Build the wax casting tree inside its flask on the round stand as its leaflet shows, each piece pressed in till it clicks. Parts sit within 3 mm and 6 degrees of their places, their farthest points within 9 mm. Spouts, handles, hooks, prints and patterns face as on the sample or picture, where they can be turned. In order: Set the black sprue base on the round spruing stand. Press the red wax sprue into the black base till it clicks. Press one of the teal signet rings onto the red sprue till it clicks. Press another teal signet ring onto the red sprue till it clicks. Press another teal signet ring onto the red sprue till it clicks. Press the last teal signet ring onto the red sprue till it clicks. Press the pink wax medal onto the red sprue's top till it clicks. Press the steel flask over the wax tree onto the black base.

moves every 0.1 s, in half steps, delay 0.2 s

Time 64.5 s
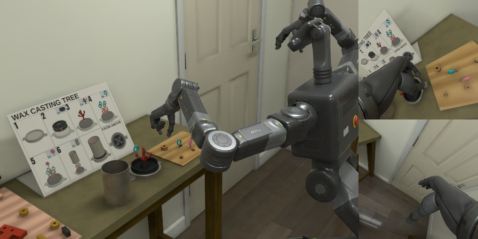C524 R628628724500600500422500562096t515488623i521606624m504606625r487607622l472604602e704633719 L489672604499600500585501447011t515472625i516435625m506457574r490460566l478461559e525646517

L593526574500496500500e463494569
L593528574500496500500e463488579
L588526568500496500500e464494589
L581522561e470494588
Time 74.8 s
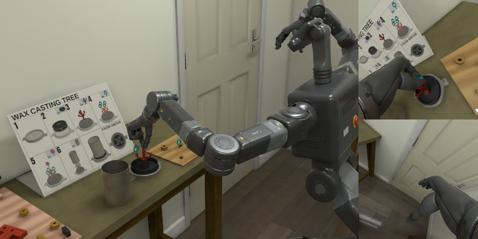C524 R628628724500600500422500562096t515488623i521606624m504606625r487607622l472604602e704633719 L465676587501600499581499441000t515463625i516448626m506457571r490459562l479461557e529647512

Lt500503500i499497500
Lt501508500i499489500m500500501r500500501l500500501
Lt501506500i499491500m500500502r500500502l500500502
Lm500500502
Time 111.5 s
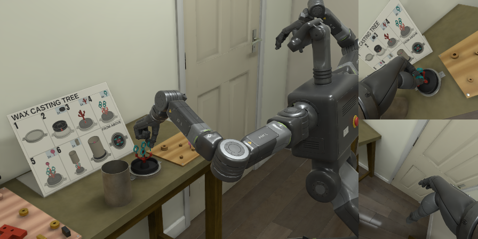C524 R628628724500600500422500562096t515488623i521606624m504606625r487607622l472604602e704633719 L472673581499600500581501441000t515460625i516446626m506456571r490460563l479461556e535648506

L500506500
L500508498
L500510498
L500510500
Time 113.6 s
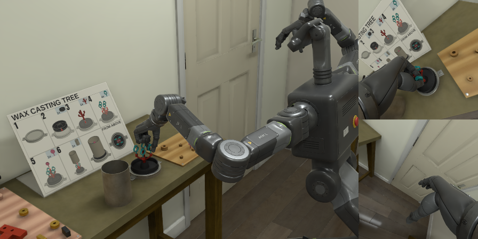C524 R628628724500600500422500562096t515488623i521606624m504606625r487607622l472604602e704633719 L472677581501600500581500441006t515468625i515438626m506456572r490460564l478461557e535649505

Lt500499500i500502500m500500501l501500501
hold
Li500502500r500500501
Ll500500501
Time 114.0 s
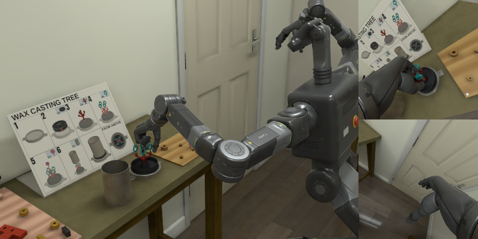C524 R628628724500600500422500562096t515488623i521606624m504606625r487607622l472604602e704633719 L472677581500600500581500441009t515470624i515436625m506456574r490460565l479461559e535649505

hold
L500496500
hold
L500496500i500500501
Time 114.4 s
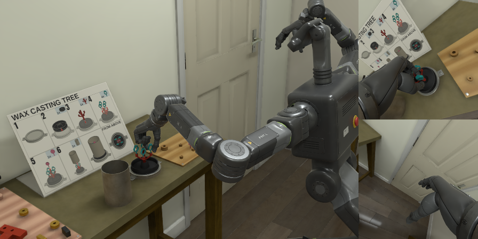C524 R628628723500600500422500562096t515488623i521606624m504606625r487607622l472604602e704633719 L472676581500600500581500441008t515470624i515437625m507456574r490460566l479461560e535649505

L502486500
L502466500
L504456497
L509460494i500500499
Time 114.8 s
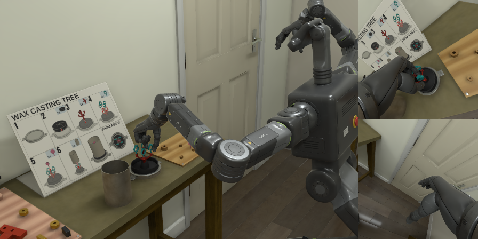C524 R628628724500600500422500562096t515488623i521606624m504606625r487607622l472604602e704633719 L472674581500600500581500441008t515470624i515437626m506456574r490460566l479461560e535648505

L512472490
L516482489
L512490490
L509494494
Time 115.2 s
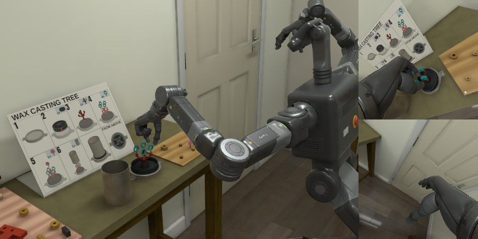C524 R628628724500600500422500562096t515488623i521606624m504606625r487607622l472604602e704633719 L474668579500600500581500441008t515470624i516438625m506456574r490460566l479461560e535648505

hold
hold
hold
L500506502
L500514502
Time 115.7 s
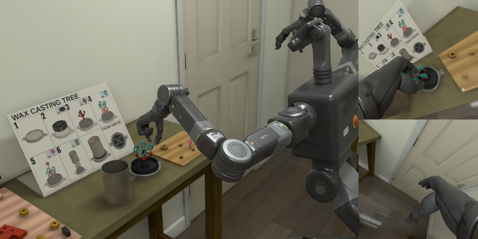C524 R628628724500600500422500562096t515488623i521606624m504606625r487607622l472604602e704633719 L475667578500600500581500441008t515470624i516437625m506456574r490460566l479461560e536648504

L500518502
L500514502
L500512500
L500512500
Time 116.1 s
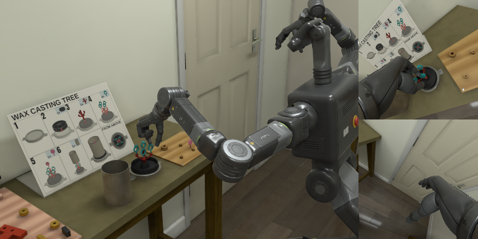C524 R628628724500600500422500562096t515488623i521606624m504606625r487607622l472604602e704633719 L475670579500600500581500441008t515470624i516438625m506456574r490460566l479461560e536648504

L500518498
L498524498i499498501
L497528496498500498500
L497530496i499496502
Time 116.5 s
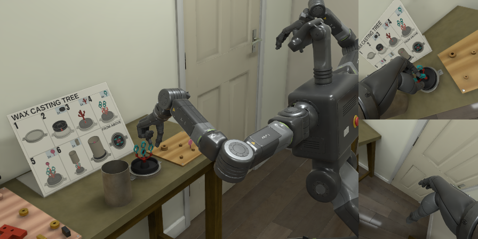C524 R628628724500600500422500562096t515488623i521606624m504606625r487607622l472604602e704633719 L475671579499600501581502441007t515470624i516440624m506456574r490460566l479461560e537648503

L497530496i499494502
Li499493503
Li498492503
Li498491503
Li498490502
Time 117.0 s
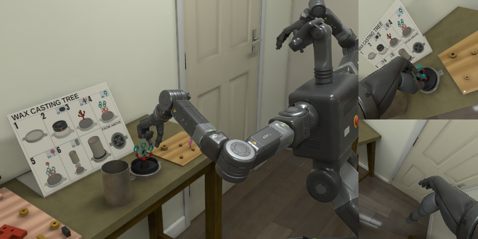C524 R629628724500600500422500562096t515488623i521606624m504606625r487607622l472604602e704633719 L475671579498600502581503441006t515470624i516441625m506456574r490460566l479461560e537648503

L499524496i498489502
L502510498i498488502
L502500500
L500494500i498491502
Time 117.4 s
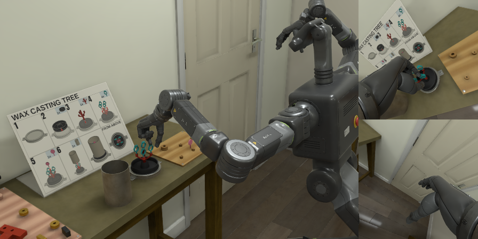C524 R628628724500600500422500562096t515488623i521606624m504606625r487607622l472604602e704633719 L475670579498600502581502441008t515470624i515438625m506456574r490460566l479461560e537648503

L495492505
L488494510i500498500
L484500515i501505499
L484508515i501507498
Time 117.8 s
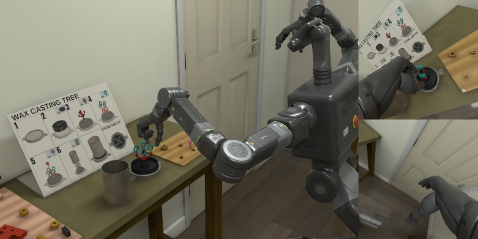C524 R628628723500600500422500562096t515488623i521606624m504606625r487607622l472604602e704633719 L474669580500600500581500441012t515470624i514430627m506456574r490460566l479461560e536648505

L489520510
L495530505
L498530500i500501500
L500522500
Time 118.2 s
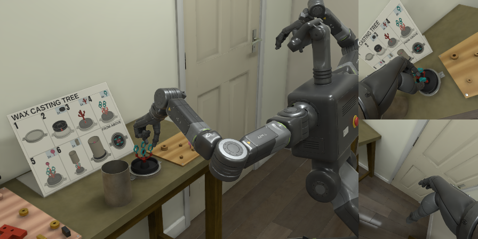C524 R628628724500600500422500562096t515488623i521606624m504606625r487607622l472604602e704633719 L472673582500600500581500441009t515470624i515436625m507456574r490460566l479461560e534649506

L502512500
hold
hold
Li500499500
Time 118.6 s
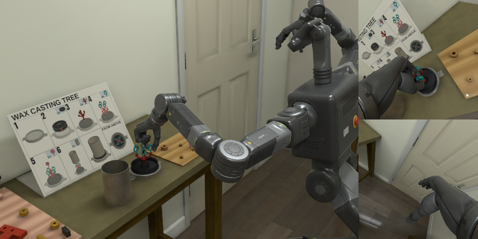C524 R628628723500600500422500562096t515488623i521606624m504606625r487607622l472604602e704633719 L472676582500600500581500441008t515470624i515438625m507456574r490460566l479461560e535649505

Lt500495500i500504500
hold
Lt500495500i500504500
Lt500495500i501505500
L500498500t500495500
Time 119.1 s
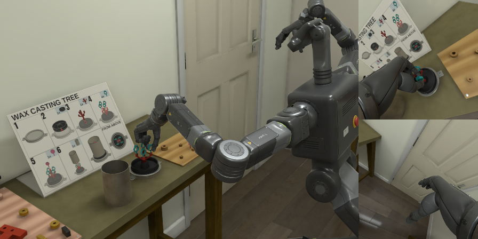C524 R628628724500600500422500562096t515488623i521606624m504606625r487607622l472604602e704633719 L472676582500600500581500441001t515465625i516442625m507456574r490460566l479461560e535649505

Lt500495500i501505500
Lt500495500i500505500
Lt500498499i500501499
Lt500498499i500501499m500500498r500500498l500500498
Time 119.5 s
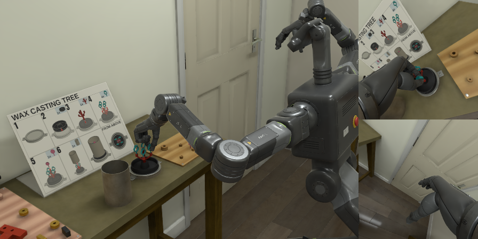C524 R628628724500600500422500562096t515488623i521606624m504606625r487607622l472604602e704633719 L472676582500600500581500441000t515460625i516446626m506456574r490460566l479461560e535649505

Lt500496499i500502499r500500497
Lt500495499i500504499m500500497l500500498
hold
Ll501500499
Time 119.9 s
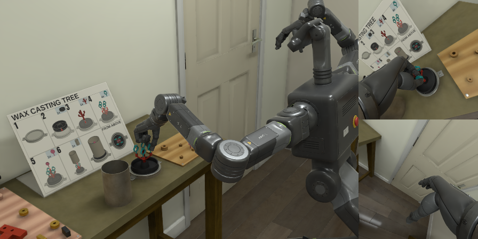C524 R628628724500600500422500562096t515488623i521606624m504606625r487607622l472604602e704633719 L472676582500600500581500441000t515459625i516447625m506456571r490460564l478461558e535649505

Lr500499499
L500498500
L500496500
hold
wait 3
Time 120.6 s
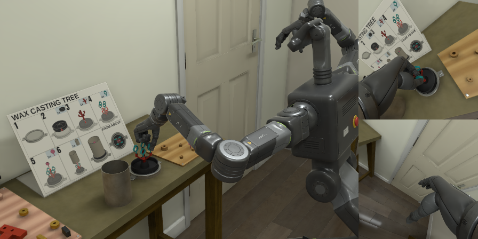C524 R628628724500600500422500562096t515488623i521606624m504606625r487607622l472604602e704633719 L472676582500600500581500441000t515459625i516447625m506456571r490459563l479461557e535649505

hold
L500496500
hold
hold
L502496502
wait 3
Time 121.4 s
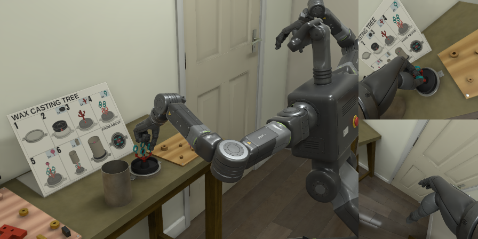C524 R628628724500600500422500562096t515488623i521606624m504606625r487607622l472604602e704633719 L472676582500600500581500441000t515459625i516447625m506456571r490459563l479461557e535649506

L500498500
L500500500
L500502500
L502504500t500497499i500503499
L502502500t500499500i500501500
Lt500501500i500499500
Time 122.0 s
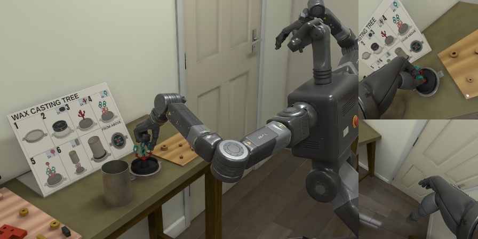C524 R628628724500600500422500562096t515488623i521606624m504606625r487607622l472604602e704633719 L472676582500600500581500441000t515459625i516447625m506456571r490459563l479461557e535649505

Lt500501500i500498500
Lt500502500i500498500
Lt500502500i499497500
L500498500t500506500i499494500m500500501r500500501
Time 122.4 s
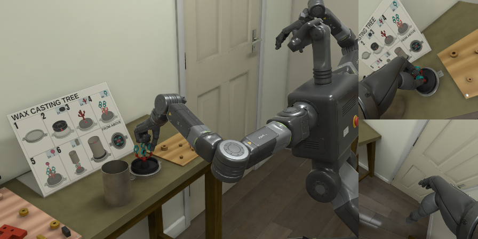C524 R628628724500600500422500562096t515488623i521606624m504606625r487607622l472604602e704633719 L472676582500600500581500441000t515461625i516445625m506456571r490459563l479461557e535649505

Lt500508500i499493500m500500502r500500502l500500502
Li499494500
Lm500500502r500500502
Lt500501499l500500501
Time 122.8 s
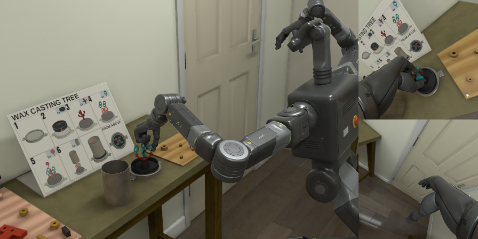C524 R628628724500600500422500562096t515488623i521606624m504606625r487607622l472604602e704633719 L472676582500600500581500441006t515469625i515439625m507456572r490459564l479461558e535649505

Li500498500r500501501
Li499498500
Li499497500
L500498500
L500496500
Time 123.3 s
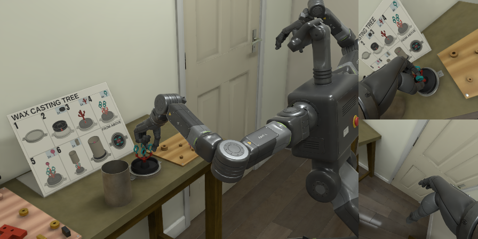C524 R628628724500600500422500562096t515488623i521606624m504606625r487607622l472604602e704633719 L472676582500600500581500441008t515470624i515438625m507456574r490460566l479461559e535649505

L500494500
L503482504i500498501
L510468511t500499500i500500501
L527464526t500498500i500502500m500501499r500500499l500500499
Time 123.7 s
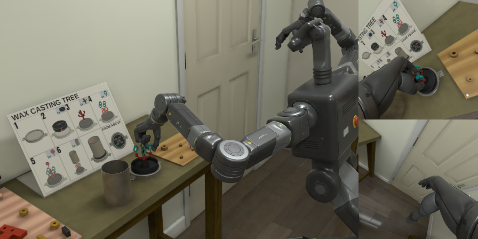C524 R628628724500600500422500562096t515488623i521606624m504606625r487607622l472604602e704633719 L472676581500600500581500441009t515470624i515436625m507456574r490460566l479461559e535649506

L546470543500502500500t500497500i500504499m500501498r500500498
L565490560t500500501i500501499m500500501r500500501l500500501
L577506570500504500500t500501500r500500501
L582522576500504500500
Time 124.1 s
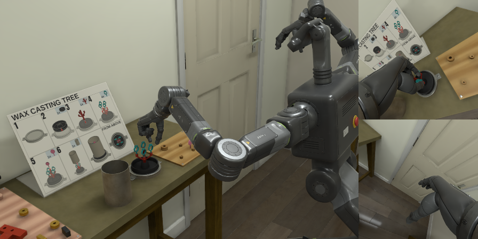C524 R628628724500600500422500562096t515488623i521606624m504606625r487607622l472604602e704633719 L478670587500600500581500441005t515468624i515438625m507457573r490460565l478461559e532649508

L582530576500506500500
L579536574
L579538572500504498500
L572536567500504498500e469508546
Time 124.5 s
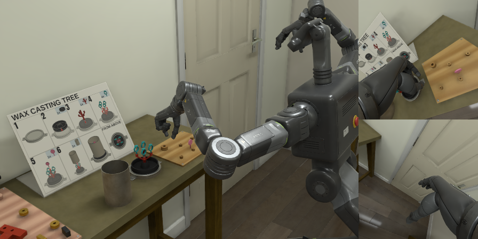C524 R628628724500600500422500562096t515488623i521606624m504606625r487607622l472604602e704633719 L493674602499600500579500439007t515469624i515437625m507456574r490460566l478461560e528651514

L565532560
L545522541500502500500
L526512524
L512506510
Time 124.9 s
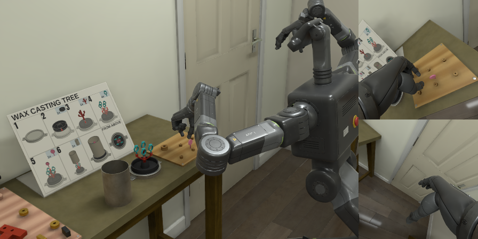C524 R628628724500600500422500562096t515488623i521606624m504606625r487607622l472604602e704633719 L507681614500600500578500437007t515469624i515437625m507456574r490460566l478461560e522652523

L507502505
hold
L502500500
hold
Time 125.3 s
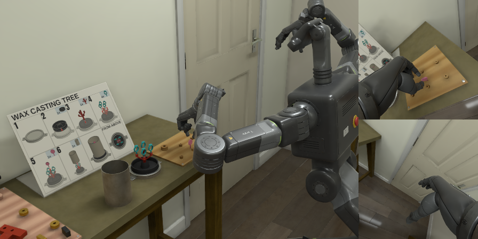C524 R628628724500600500422500562096t515488623i521606624m504606625r487607622l472604602e704633719 L509683617500600500578500437007t515469624i515437625m507456574r490460566l478461560e521653524

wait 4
L498498498
hold
hold
hold
L498506500
L494512503
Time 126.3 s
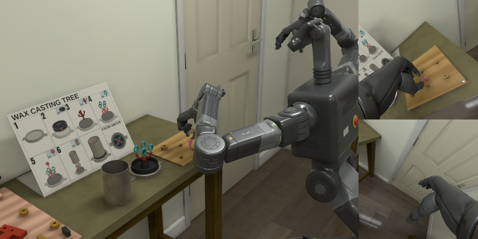C524 R628628724500600500422500562096t515488623i521606624m504606625r487607622l472604602e704633719 L509683617500600500578500437007t515469624i515437625m507456574r490460566l478461560e521653524

L494522503
L496526503
L500526500
L500520500
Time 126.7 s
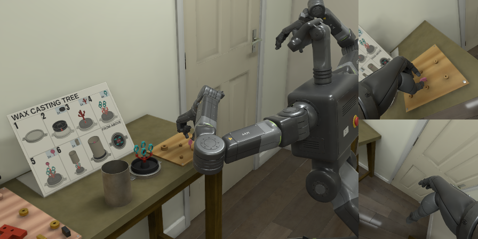C524 R628628724500600500422500562096t515488623i521606624m504606625r487607622l472604602e704633719 L508687617500600500578500437007t515469624i515437625m507456574r490460566l478461560e521654524

L500510498
hold
hold
Lt500498500i500501500
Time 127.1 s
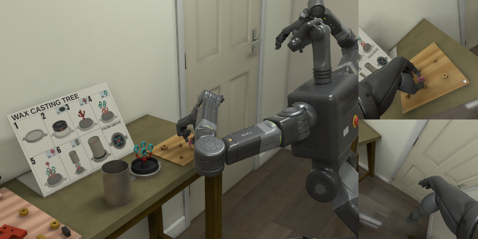C524 R628628724500600500422500562096t515488623i521606624m504606625r487607622l472604602e704633719 L508689617500600500578500437007t515469624i515437625m507456574r490460566l478461560e521655524

Lt500496500i500503500
hold
Lt500496500i500503500
Lt500497500i500503500
Lt500497500i500503500
Lt500497500i500504500
